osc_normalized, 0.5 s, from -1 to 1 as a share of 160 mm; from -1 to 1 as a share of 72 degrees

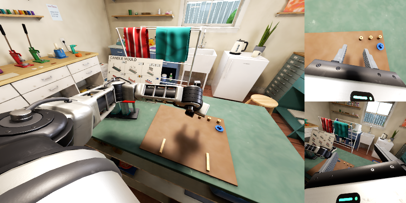R 394 -161 457, 74 66 -7, 63 -66 40, 110. L 528 149 112, 64 4 -77, 6 -100 0, 50. Base. Head 41 38. Camera 105 57 464, 60 52 -61, 66 -75 0

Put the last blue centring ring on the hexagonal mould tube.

[0.000, 0.000, 0.000, 0.000, 0.000, 0.000, -1.00, 0.331, -0.607, -0.155, -0.003, 0.002, -0.135, 0.10, 0.000, 0.000, 0.000, 0.000, 0.000]
